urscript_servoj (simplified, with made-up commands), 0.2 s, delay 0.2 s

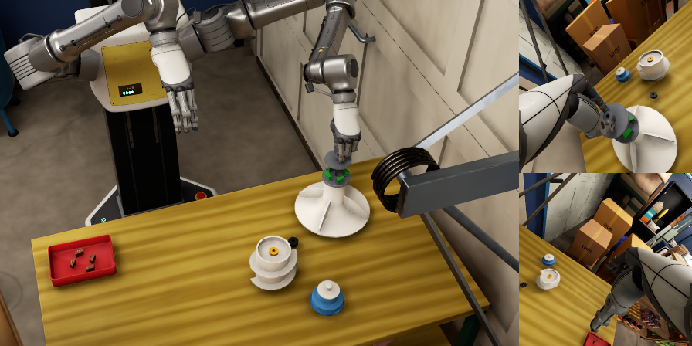R joints 118 39 -58 67 -101 102 -127, 614 12 528, 0 0 -100, 100 0 0, 104, tips 9 -10 133, 25 112 135, 7 113 135, -11 113 131. L joints 103 102 -105 124 79 -45 41, 586 433 231, 1 0 -100, -99 16 -1, 8, tips 15 -31 134, 17 -63 136, 7 -49 68, -12 -47 60. Torso joints 631. Base. Camera 1824 -237 1544, -67 24 -70, 33 95 1
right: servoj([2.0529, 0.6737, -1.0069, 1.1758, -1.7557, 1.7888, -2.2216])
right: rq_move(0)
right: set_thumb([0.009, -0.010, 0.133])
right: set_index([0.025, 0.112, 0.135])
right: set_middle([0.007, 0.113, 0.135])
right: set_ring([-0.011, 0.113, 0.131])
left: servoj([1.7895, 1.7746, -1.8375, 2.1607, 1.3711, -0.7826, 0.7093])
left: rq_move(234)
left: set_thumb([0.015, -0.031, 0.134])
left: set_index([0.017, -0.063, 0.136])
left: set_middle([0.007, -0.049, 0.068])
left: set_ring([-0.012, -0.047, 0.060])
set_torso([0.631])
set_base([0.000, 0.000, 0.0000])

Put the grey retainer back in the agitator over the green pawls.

right: servoj([2.0547, 0.6729, -1.0069, 1.1725, -1.7556, 1.7896, -2.2237])
left: servoj([1.8019, 1.7608, -1.9478, 2.1686, 1.2708, -0.7051, 0.7771])
left: rq_move(255)
left: set_thumb([0.015, -0.044, 0.131])
left: set_index([0.019, -0.050, 0.131])
set_torso([0.630])
set_base([0.000, 0.000, 0.0004])
